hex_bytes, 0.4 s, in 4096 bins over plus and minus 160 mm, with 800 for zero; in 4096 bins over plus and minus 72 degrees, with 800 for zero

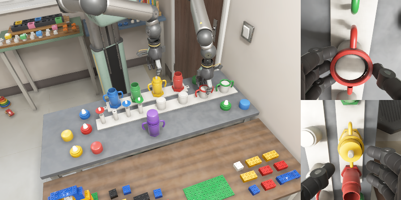R -25 747 1049, -1 100 0, -35 0 94, 45, tips 0 -33 145, 23 31 146, 0 30 147, -23 30 147. L 243 861 1006, 1 100 0, 28 0 -96, 56, tips 0 38 145, 23 -28 146, 0 -35 147, -23 -28 146. Base. Camera 933, -5 68 73, 100 7 0

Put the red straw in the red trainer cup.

ADC73676D800800800BFC8008588018007A87F88007A08038007A77FF7FF7F8583800800800ABD800800800800800800800800800800800800800800800
